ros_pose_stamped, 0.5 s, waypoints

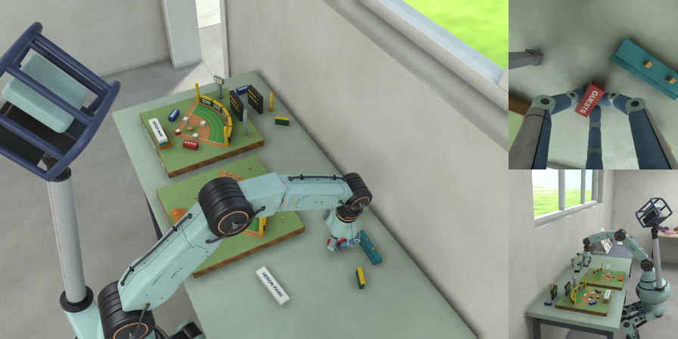R 563 -133 18, 2 6 -100, -27 -96 -6, 19, tips 0 -24 147, 12 10 144, -10 10 144. Base. Camera -77 -582 1154, 41 54 -74, 79 -61 -1
pose: {position: {x: 0.5634, y: -0.1331, z: 0.0179}, orientation: {x: -0.990, y: 0.139, z: -0.006, w: 0.030}}
gripper: {position: 0.0194}
thumb: {thumb_x: 0.0000, thumb_y: -0.0238, thumb_z: 0.1470}
index: {index_x: 0.0116, index_y: 0.0097, index_z: 0.1443}
middle: {middle_x: -0.0103, middle_y: 0.0097, middle_z: 0.1444}
base: {forward: 0.0000, left: 0.0000, turn_left: 0.000}

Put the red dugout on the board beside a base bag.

pose: {position: {x: 0.5495, y: -0.1205, z: 0.0930}, orientation: {x: -0.997, y: 0.073, z: -0.006, w: 0.027}}
gripper: {position: 0.0044}
thumb: {thumb_x: 0.0000, thumb_y: -0.0141, thumb_z: 0.1432}
index: {index_x: 0.0087, index_y: 0.0051, index_z: 0.1422}
middle: {middle_x: -0.0065, middle_y: 0.0040, middle_z: 0.1416}
base: {forward: 0.0001, left: 0.0001, turn_left: 0.000}
